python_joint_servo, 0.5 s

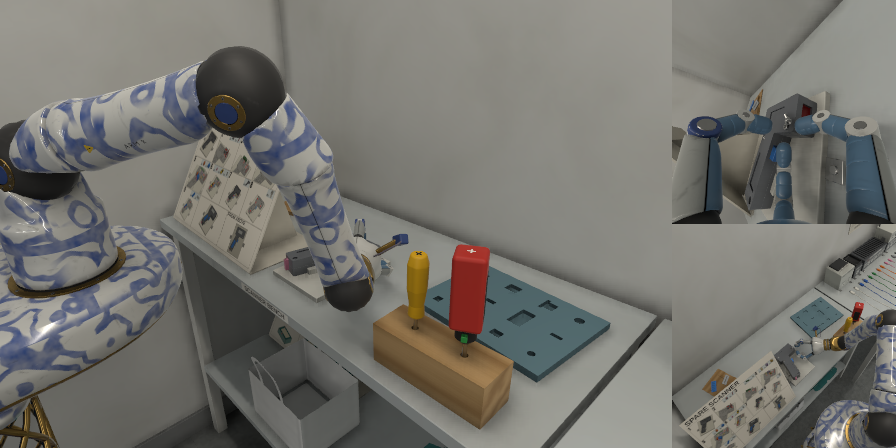R joints 58 69 18 103 79 59 13, 547 -122 862, 71 66 -26, -19 -18 -97, 29, tips 0 -23 133, 19 11 133, -19 11 133. Torso joints 575. Base. Camera -13 -743 1303, 57 71 -42, 77 -64 -5
arm.servo_j([1.021, 1.196, 0.322, 1.790, 1.380, 1.033, 0.223])
arm.gripper.move(0.029)
arm.move_thumb(0.000, -0.023, 0.133)
arm.move_index(0.019, 0.011, 0.133)
arm.move_middle(-0.019, 0.011, 0.133)
torso.move(0.575)
base.move(0.000, 0.000, 0.000)

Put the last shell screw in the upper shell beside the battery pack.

arm.servo_j([0.946, 1.000, 0.296, 1.881, 1.358, 0.863, 0.129])
arm.gripper.move(0.030)
